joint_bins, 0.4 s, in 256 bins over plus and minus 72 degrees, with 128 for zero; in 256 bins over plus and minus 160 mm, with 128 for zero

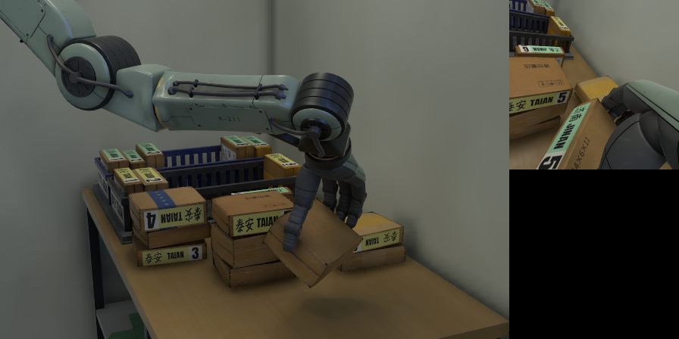R joints 52 41 51 39 -97 -76, 544 -377 136, -11 19 -98, 86 51 0, 115, tips 20 -24 141, 27 133 143, 5 130 148, -16 129 143. Torso joints 707. Base. Camera -22 -1221 521, 46 84 -27, 88 -48 -1

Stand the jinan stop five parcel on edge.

124 140 101 142 146 169 255 128 128 128 128 128 128 128 128 128 128 127 129 128 128 128 128
